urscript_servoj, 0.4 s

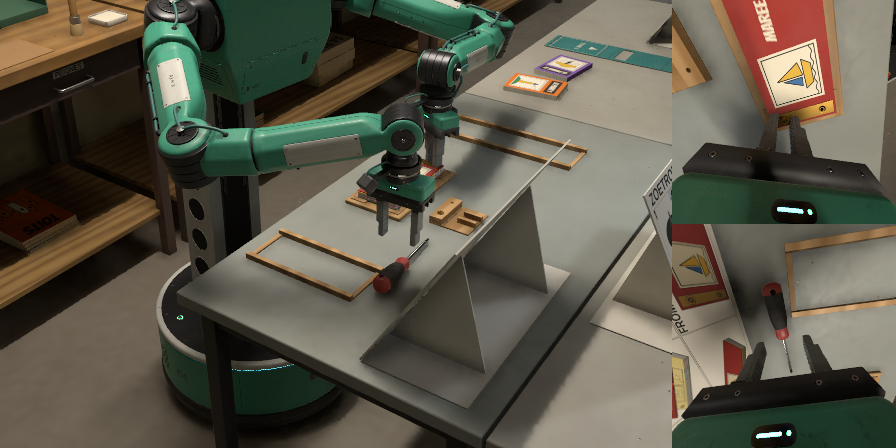R joints 73 35 -66 80 -105 100 120, 690 -241 84, -1 2 -100, -98 -18 0, 54. L joints 71 31 -77 110 75 -98 146, 519 92 47, 1 1 -100, -94 34 -1, 17. Torso joints 579. Base. Camera 1470 -1241 897, -58 62 -53, 73 68 0
servoj([1.2803, 0.6118, -1.1540, 1.3896, -1.8374, 1.7532, 2.0900]) # right
rq_move(130) # right
servoj([1.2431, 0.5483, -1.3452, 1.9240, 1.3092, -1.7145, 2.5508]) # left
rq_move(215) # left
set_torso([0.579])
set_base([0.000, 0.000, 0.0000])

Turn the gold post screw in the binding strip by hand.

servoj([1.2425, 0.5463, -1.3434, 1.9223, 1.3101, -1.7181, 2.5707]) # left
rq_move(254) # left
set_base([0.000, 0.000, 0.0001])
